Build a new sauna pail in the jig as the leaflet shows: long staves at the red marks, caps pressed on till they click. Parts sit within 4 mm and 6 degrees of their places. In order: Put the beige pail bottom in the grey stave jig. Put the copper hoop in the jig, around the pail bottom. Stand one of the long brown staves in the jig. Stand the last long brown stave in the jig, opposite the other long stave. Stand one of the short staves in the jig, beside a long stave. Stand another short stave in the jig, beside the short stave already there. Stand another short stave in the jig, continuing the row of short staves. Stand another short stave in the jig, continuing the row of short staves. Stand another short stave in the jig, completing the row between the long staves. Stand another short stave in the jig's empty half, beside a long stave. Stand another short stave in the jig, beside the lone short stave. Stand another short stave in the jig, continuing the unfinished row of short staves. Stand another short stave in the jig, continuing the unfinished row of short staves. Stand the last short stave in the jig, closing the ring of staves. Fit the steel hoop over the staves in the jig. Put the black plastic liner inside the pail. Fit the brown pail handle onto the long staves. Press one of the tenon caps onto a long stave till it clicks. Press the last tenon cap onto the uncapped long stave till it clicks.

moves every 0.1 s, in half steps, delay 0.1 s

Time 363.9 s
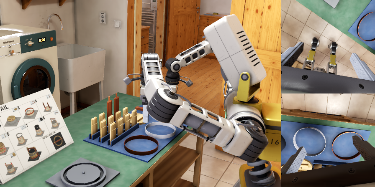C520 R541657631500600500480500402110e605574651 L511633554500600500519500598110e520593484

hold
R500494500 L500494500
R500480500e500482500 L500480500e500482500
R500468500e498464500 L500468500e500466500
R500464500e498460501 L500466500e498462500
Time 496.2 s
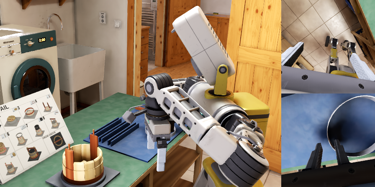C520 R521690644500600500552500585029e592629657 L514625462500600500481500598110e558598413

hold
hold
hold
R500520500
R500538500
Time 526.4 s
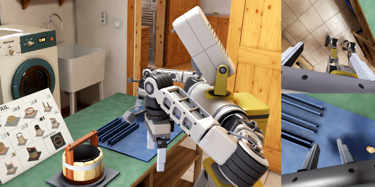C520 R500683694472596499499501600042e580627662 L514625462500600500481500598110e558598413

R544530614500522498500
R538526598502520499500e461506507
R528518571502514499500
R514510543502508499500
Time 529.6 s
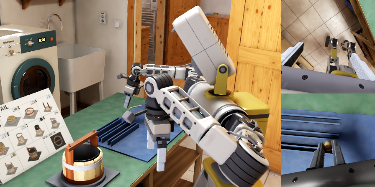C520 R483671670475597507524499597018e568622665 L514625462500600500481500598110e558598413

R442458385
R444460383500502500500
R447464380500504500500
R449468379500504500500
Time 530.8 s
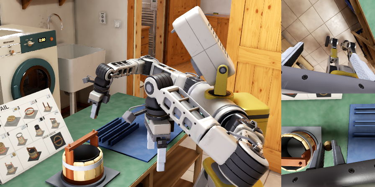C520 R452652594476597509532500595018e508606643 L514625462500600500481500598110e558598413

R466490368498502501500
R466490368498502501500
R465490372500504502500e455484380
R467490375e466486377
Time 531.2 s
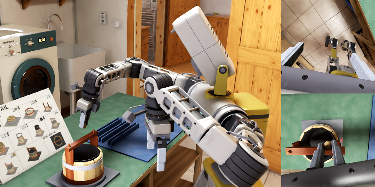C520 R444650562476597509534500594018e493603619 L514625462500600500481500598110e558598413

R471492392500502502500e479492390
R478494421
R486496455
R494498484
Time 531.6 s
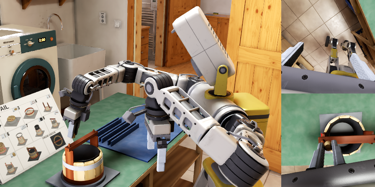C520 R438648538476597510536499593018e487601595 L514625462500600500481500598110e558598413

hold
hold
hold
R496510501
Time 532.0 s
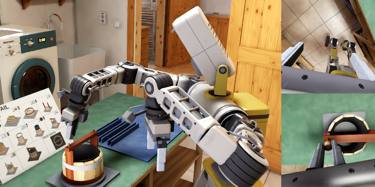C520 R437648536476597509536500593018e487601593 L514625462500600500481500598110e558598413

R491520504
R491526504
R493524504
R497518503
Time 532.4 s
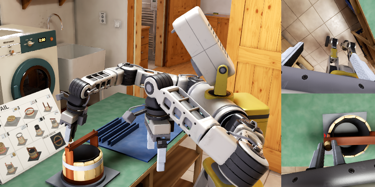C520 R436651537476597509536500593018e487603593 L514625462500600500481500598110e558598413

R500514500
R500514500
R500516500
R500512500
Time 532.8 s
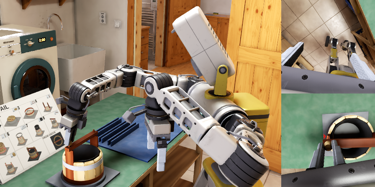C520 R435655537476597509536500593018e487605593 L514625462500600500481500598110e558598413

hold
hold
R500502500500500500510
hold
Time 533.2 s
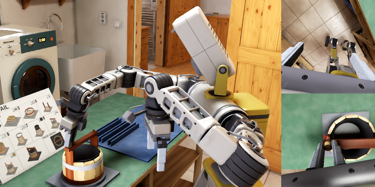C520 R435657537476597509536500593018e487605593 L514625462500600500481500598110e558598413

hold
hold
R500490500498500493500
R500476500494500484500
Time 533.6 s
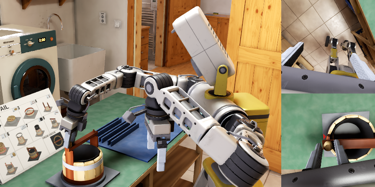C520 R435657537476597509536500593028e486606593 L514625462500600500481500598110e558598413

R500474498490500475500
R503484497488500466500
R502494499489500470472
R500498498494500484500
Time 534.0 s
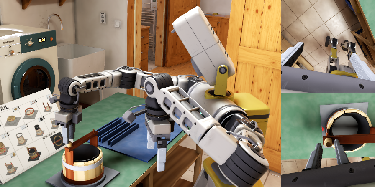C520 R436653537493600503536500593028e486605589 L514625462500600500481500598110e558598413

hold
hold
R500504500
R500512502
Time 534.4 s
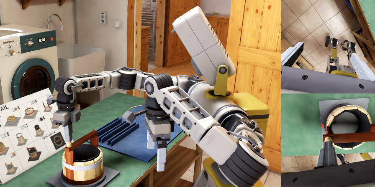C520 R436652537501600500536500593000e486606587 L514625462500600500481500598110e558598413

R500518502
R500522500
R500528500
hold
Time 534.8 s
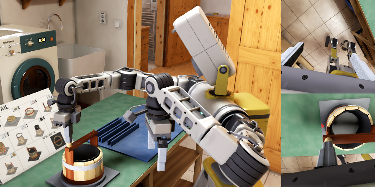C520 R436653537499600499536501593000e486607587 L514625462500600500481500598110e558598413

hold
R500512502
R500496502
R501476504
R506456516500500502510
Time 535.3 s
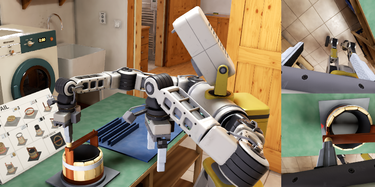C520 R436653537500600500536500593000e486607587 L514625462500600500481500598110e558598413

R527464550501502502506
R545486585501502502500
R556508608501504502506
R560520616501504504507
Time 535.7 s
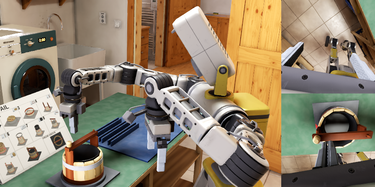C520 R440647544499600501537500593002e488603601 L514625462500600500481500598110e558598413

R564526618501502502500
R564526618501502502503
R563528620503504503500
R563528620503504503503
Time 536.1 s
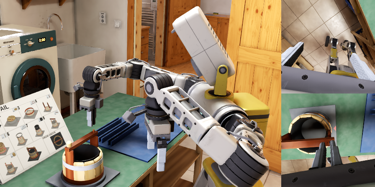C520 R454652572495600501539501592011e498607630 L514625462500600500481500598110e558598413

R564526618501502502500
R564526618501502502503
R563528620503504503500
R564528618503504503500
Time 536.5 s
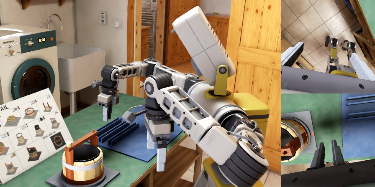C520 R468657598492600503541501591017e518612652 L514625462500600500481500598110e558598413

R564526618503504503500
R564526618503502503505
R562526618503502503500
R562526618503504503503e629518511
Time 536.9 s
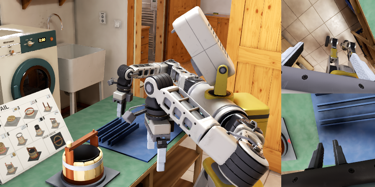C520 R482663624489599505543500590022e545616664 L514625462500600500481500598110e558598413

R562524618501504502500e622524499
R562524618501502504503
R562526616503502505500
R564528616503504503500
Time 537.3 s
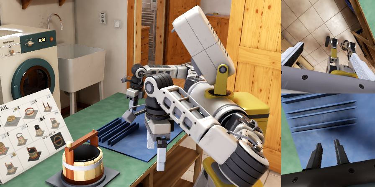C520 R493668646487599506545501589028e572621664 L514625462500600500481500598110e558598413

R560526617503504503500e574512477
R562526618503504503505e559514477
R562524618503502505500e548510479
R562524618503502505503e537508482
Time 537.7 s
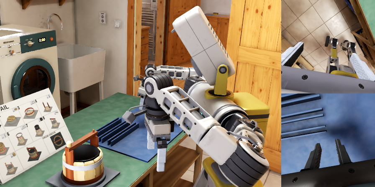C520 R509675675484598508548500588033e589623659 L514625462500600500481500598110e558598413

R562524618503504503500e521508489
R562526618503504503503e510508494
R560526617505502505500e498512500
R560526616505502505500e486516505
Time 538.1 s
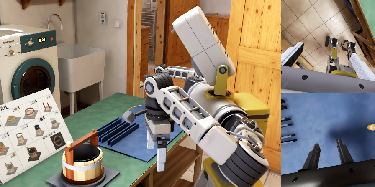C520 R521679697482598510550501587039e594625657 L514625462500600500481500598110e558598413

R559524613503504503500e470516511
R553526605503504503503
R534534572
R516538537
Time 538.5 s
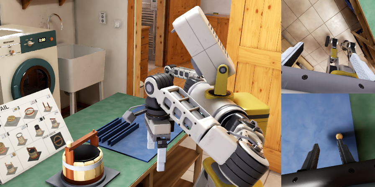C520 R536686725478597512552501586042e588628659 L514625462500600500481500598110e558598413

R501524515
R497508503
hold
hold
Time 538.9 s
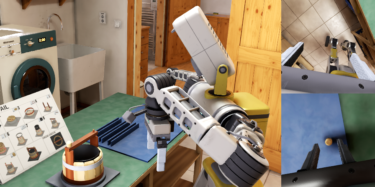C520 R538691730478597513552500586042e585630660 L514625462500600500481500598110e558598413

R500520500
R498540501
R498546501
R498542500
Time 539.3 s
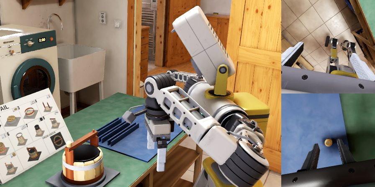C520 R538694730478597513552500585042e584631660 L514625462500600500481500598110e558598413

R500526500
R500508500502500500460
R500500500502500500460
R500500500500500500463
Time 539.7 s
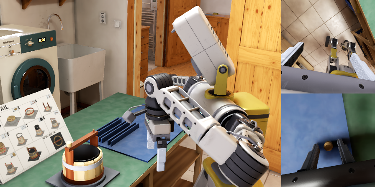C520 R538701730478597514552500586037e582634660 L514625462500600500481500598110e558598413

R500500500
R500496500
R500478500
R498458493e515488499
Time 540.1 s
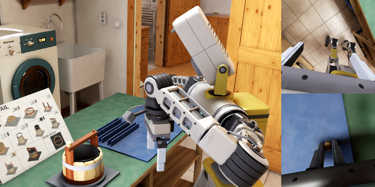C520 R538701730478597514552500586019e583633660 L514625462500600500481500598110e558598413

R484450465e535482492
R467452432500498500500e549482485
R453460406500496500500e550484481
R446466392e541484483
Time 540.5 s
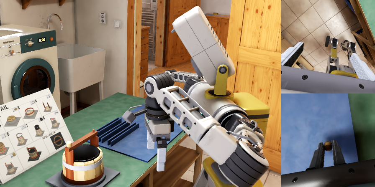C520 R534691723478597514551499586019e590630658 L514625462500600500481500598110e558598413

R442470385498496501500e530486487
R442470383e516486494
R442470385498496500500e504490499
R442470385498496500500e490492506
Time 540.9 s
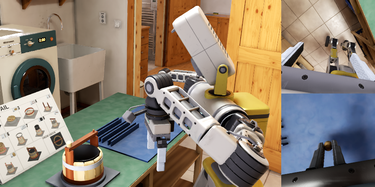C520 R524685702477596514549499587019e597626655 L514625462500600500481500598110e558598413

R440468384498496500500e485490511
R442470383498496500500e471494516
R442470383498496500500e460494521
R440470384498496500500e446494526
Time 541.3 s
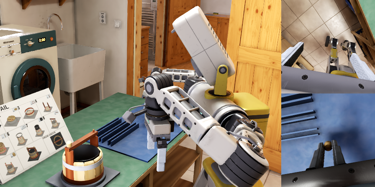C520 R511678677477597513547499588019e594625657 L514625462500600500481500598110e558598413

R441470387500496500500e429492528
R441468387500496500500e415488529
R442468385498496500500e401486527
R442468385498496500500 Le502496500
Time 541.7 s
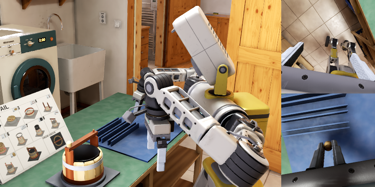C520 R497671649477597512544499590019e579622663 L514625462500600500481500598110e558598413

R443470385e374482509
R442468385500496502500
R442470385
R442470385498496500500
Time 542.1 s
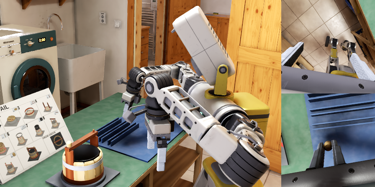C520 R484664624476597512542499591019e551618665 L514625462500600500481500598110e559598413

R443470387498496500500
R443468387
R443468385500496502500e385462425
R443468385
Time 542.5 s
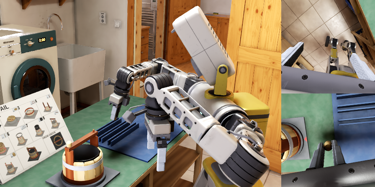C520 R472657599477597511540500592019e522612654 L514625462500600500481500598110e559598413

R444468390500496500500
R449472397500496500500
R460480418500496502500
R472486444
